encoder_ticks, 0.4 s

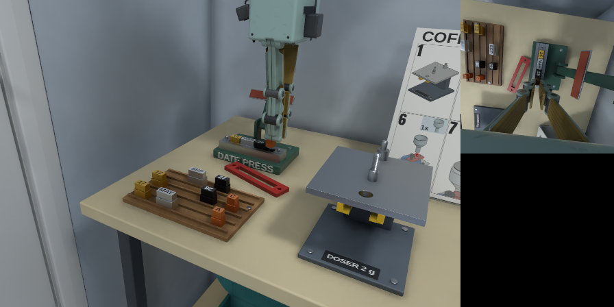R joints 51 54 84 0 42 129, 599 -695 85, 0 0 -100, 1 -100 0, 11. Torso joints 154. Camera 354 -97 324, 45 -79 -42, -86 -51 2
2624,2666,3004,2048,2526,3513,11,154

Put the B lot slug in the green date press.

2624,2678,3006,2048,2511,3513,0,154
